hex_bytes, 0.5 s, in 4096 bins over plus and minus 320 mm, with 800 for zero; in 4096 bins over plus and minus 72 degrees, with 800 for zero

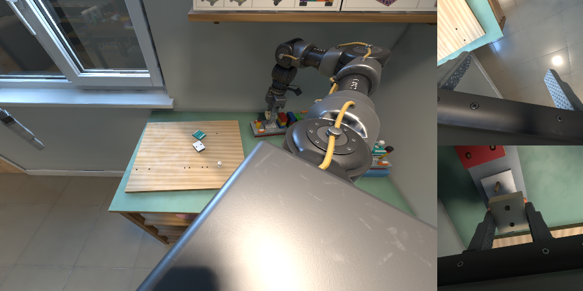R 259 529 640, -1 100 -1, 9 -1 -100, 43. L -404 251 166, 0 100 0, -62 0 -79, 110. Base. Head -52 50. Camera 662, 0 77 64, 100 0 0

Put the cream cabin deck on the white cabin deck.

8377CC8107FD7FC7CEA98800800800800800800000800800800800800
